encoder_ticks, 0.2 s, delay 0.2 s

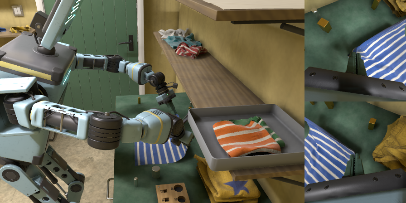R joints 112 34 -111 77 -81 33 -5, 663 -158 911, 42 42 -80, 71 -70 0, 2. L joints 95 32 -83 76 -103 50 -1, 663 130 903, 41 -40 -82, -70 -71 0, 2. Torso joints 450. Base. Camera 413 -1032 1600, 10 88 -47, 99 -11 0
3325,2438,780,2929,1123,2429,1986,2,3127,2413,1105,2914,879,2613,2038,2,450,0,0,2048

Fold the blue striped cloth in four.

3343,2453,765,2973,1101,2435,2028,1,3130,2430,1101,2955,868,2625,2062,2,450,0,0,2048
